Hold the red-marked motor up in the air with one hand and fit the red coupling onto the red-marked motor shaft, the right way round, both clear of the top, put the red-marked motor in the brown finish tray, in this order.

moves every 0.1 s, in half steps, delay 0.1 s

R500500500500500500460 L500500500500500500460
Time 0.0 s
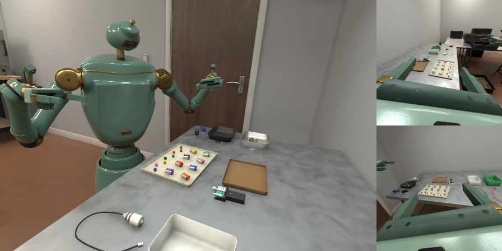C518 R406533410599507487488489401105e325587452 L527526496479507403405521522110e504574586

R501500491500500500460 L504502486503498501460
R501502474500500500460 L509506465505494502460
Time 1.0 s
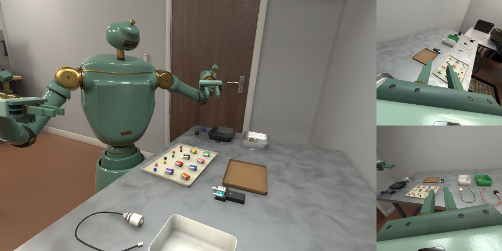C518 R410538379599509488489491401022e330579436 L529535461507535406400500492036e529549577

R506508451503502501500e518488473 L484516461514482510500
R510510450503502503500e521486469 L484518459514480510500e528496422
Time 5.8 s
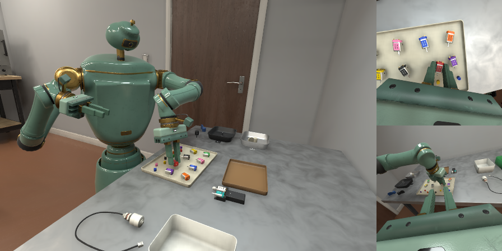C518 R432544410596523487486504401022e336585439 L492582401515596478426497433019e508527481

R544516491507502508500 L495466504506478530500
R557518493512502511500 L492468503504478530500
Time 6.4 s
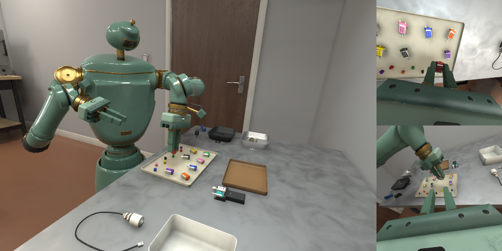C518 R451551409592537489482516403022e352582431 L489571401485597483452478415019e509525482

R563520505515504512500 L489468500505476528500
R561520506513504512500e549480476 L487468498504476528500
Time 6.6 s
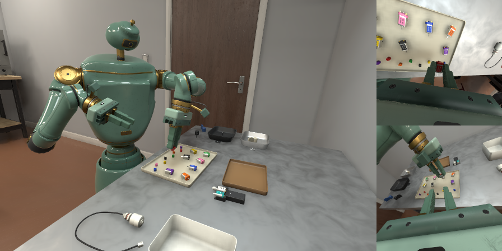C518 R457553409591541490481519404022e359581429 L488568401478596483460476412019e508525482

R562520508513504512500e538470470 L489470498504478530500
R561522506515504512500e533464467 L488470496504478530500
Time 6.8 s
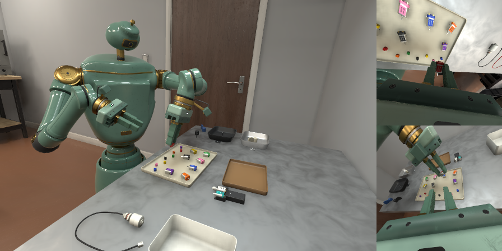C518 R464555410588546491478522405022e363578426 L487565400469593482471473408019e509525482

R561522506515502512500e535460467 L486470496504476528500
R560522507515502512500e536460470 L486470496504476528500
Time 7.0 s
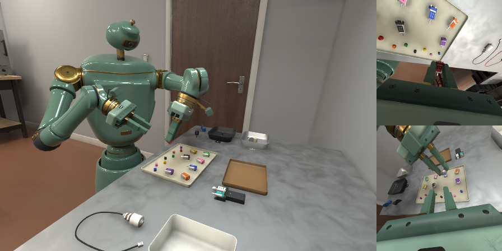C518 R471558411586550492476527407022e368573422 L485562400461590480483471406019e509526482

R560524507514504510500e541466479 L485472495504478530500
R559526505512504509500e542470485 L485472495504478528500
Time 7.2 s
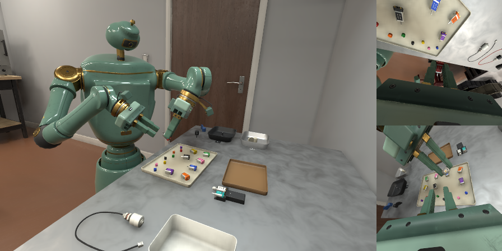C518 R477561412583555494474530408022e372569420 L484558399453585477495471404019e510527483

R554530502508502506500e538478493 L483472495504478528500
R547530501 L486472496505480526500
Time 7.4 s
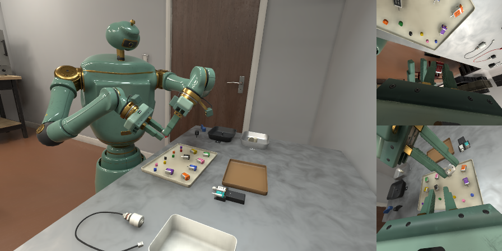C518 R484564412582558495472533410022e377567419 L482555398446580474506473404019e511529484

R531526498 L488478496503484520500
R516520498500500500500 L490486497502490512500
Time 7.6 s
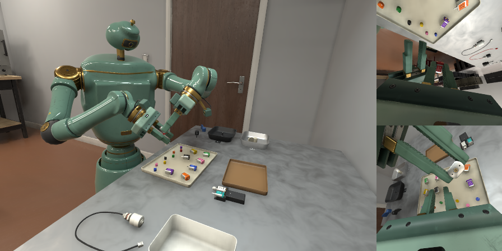C518 R489567412581558496472534410022e379567421 L481553397441575471516475404019e511531484

R506510500 L496492499500496506500
R501502502 L498494501
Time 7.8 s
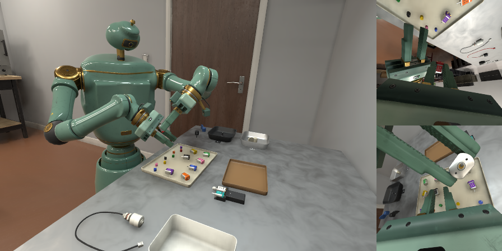C518 R490570412581558496471534410022e380567421 L480552397439573469520476405019e511531484

hold
hold
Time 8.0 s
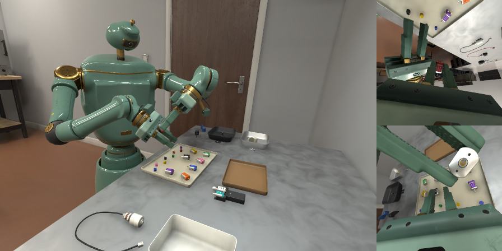C518 R490570412581558496471534410022e380568421 L480551397438572469520476405019e511531484

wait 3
L496498501
hold
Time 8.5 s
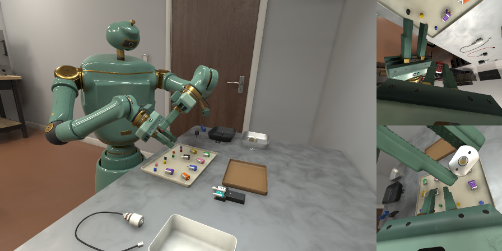C518 R490570412581558496471534410022e380568421 L480551397439572469520476405019e511531484

hold
hold
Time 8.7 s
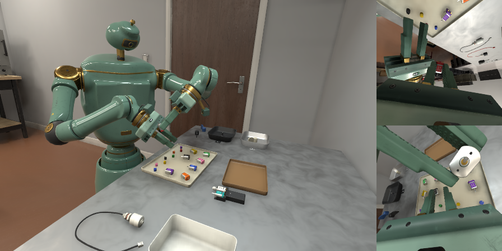C518 R490570412581558496471534410022e380568421 L480551397439572469520476405019e511531484

R487480505 L515494505499496498500
R475458507 L532486508499490498500
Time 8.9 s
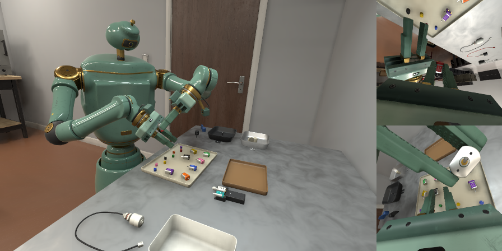C518 R489568412581558496471534410022e379567420 L481551397439573468521476405019e512531485

R463438515499500504500 L546478511497482497500
R460430525498498511500 L558476514496478495500
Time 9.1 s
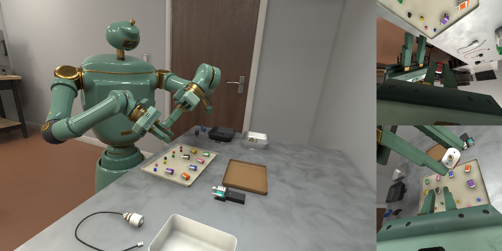C518 R485562413581559496471533410022e377564418 L486549398442573463527475407019e515531488

R478448540497496522500e510424461 L565476515496476495500
R501476552498496530500e530406464 L567476515496476495500
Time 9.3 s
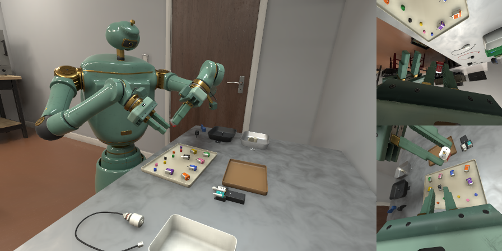C518 R482555419574567496469528409022e378556414 L495546401449574456537472411019e519531492

R520504552497496535500e550410478 L567476515496476495500
R532520548495494535500e564422495 L564474514496476495500
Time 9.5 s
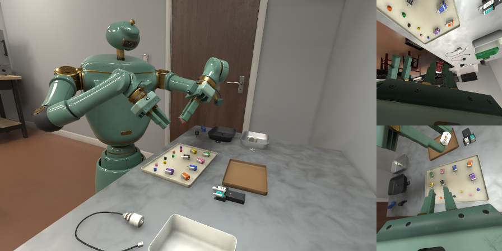C518 R484556423567574496467524409022e383546411 L500544402453574451542470414019e523531496

R535530545495494534500e568432508 L564476514496476495500
R534536541495496534500 L564474514496476495500
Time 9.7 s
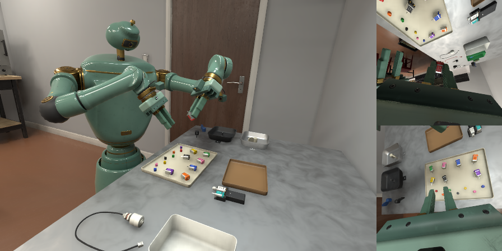C518 R488560428557582495467517407022e391539412 L508541403459574446550469419019e526530499

R532542536497496533500 L562474512496476495500
R530546530497494533500 L557478512496478495500
